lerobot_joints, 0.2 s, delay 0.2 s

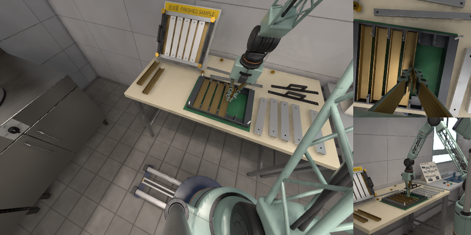R joints -12 30 124 0 26 12, 626 125 48, 0 0 -100, 0 -100 0, 2. Torso joints 41. Base. Camera 42 236 634, 47 20 -86, 39 -92 0
{"j1.pos": -11.9, "j2.pos": 29.9, "j3.pos": 124.3, "j4.pos": -0.1, "j5.pos": 25.7, "j6.pos": 12.2, "grip.pos": 1, "t1.pos": 40.6, "forward.pos": 0.0, "left.pos": 0.0, "turn_left.pos": 0.0}

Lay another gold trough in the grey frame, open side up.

{"j1.pos": -11.8, "j2.pos": 30.5, "j3.pos": 124.5, "j4.pos": -0.2, "j5.pos": 24.9, "j6.pos": 12.2, "grip.pos": 10, "t1.pos": 40.6, "forward.pos": 0.0, "left.pos": -0.1, "turn_left.pos": 0.0}
